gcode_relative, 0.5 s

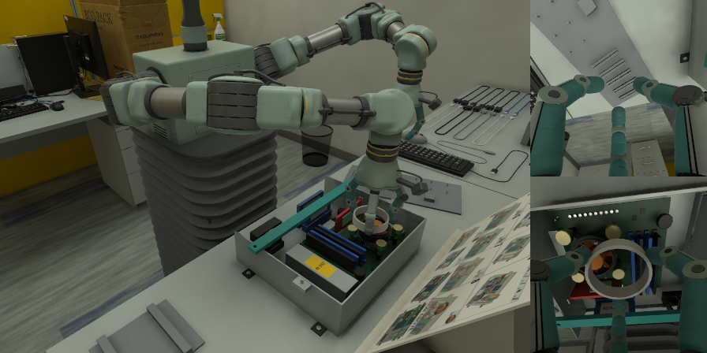R 556 55 121, 1 0 -100, -58 -81 0, 69, tips 0 -42 146, 36 21 146, -37 22 146. L 449 357 185, 0 -1 -100, 27 -96 1, 39, tips 0 28 147, 24 -14 147, -24 -14 146. Base. Camera 833 -525 587, -62 59 -51, 70 72 -2

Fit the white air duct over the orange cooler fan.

T1 G91 G1 X-4.2 Y29.3 Z-13.6 A0.2 B0.1 C-6.3 S54.2
T2 G91 G1 X0.0 Y0.0 Z0.0 A0.0 B0.0 C0.0 S39.6
